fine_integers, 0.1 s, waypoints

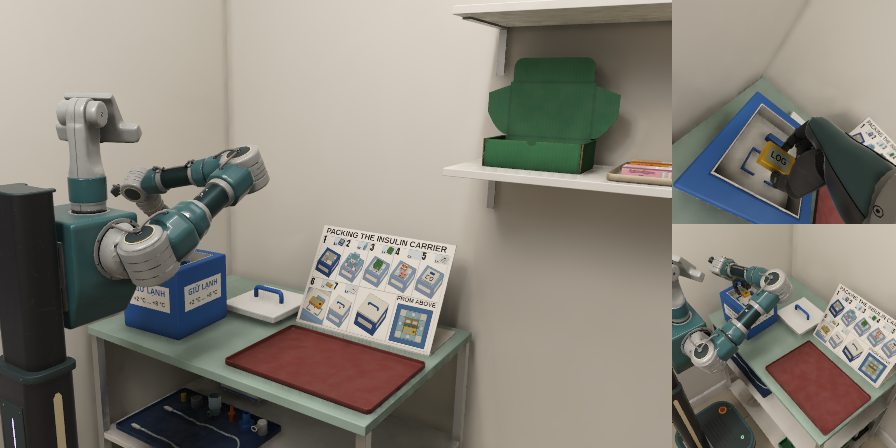R 417 179 227, 0 -2 -100, 100 5 0, 18, tips 15 24 124, 15 69 125, 6 45 63, -10 43 56, -22 42 50. Base. Camera -716 -1089 677, 83 52 -22, 54 -84 2
41688,17884,22734,21542,22681,-184,1827,1456,2367,12404,1492,6863,12500,625,4524,6295,-1039,4333,5559,-2200,4197,5042,0,0,0

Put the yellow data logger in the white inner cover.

41685,18031,22239,21548,22701,-118,378,1523,3532,12134,1630,5765,12229,627,4451,6256,-1015,4279,5581,-2147,4146,5128,-1,1,5
